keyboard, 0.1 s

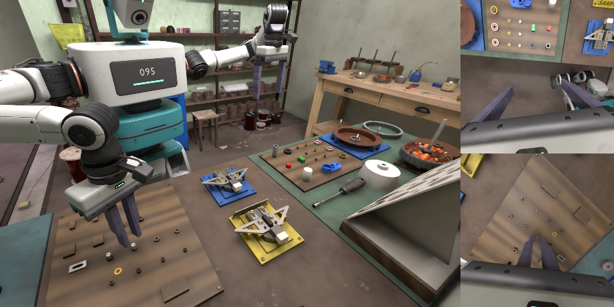R -209 397 301, 0 100 0, -51 0 -86, 19. L 154 226 842, 0 100 0, -74 0 -68, 128. Base. Camera 444, 1 52 85, 100 -2 0

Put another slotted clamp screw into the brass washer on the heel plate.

R> a1 f4
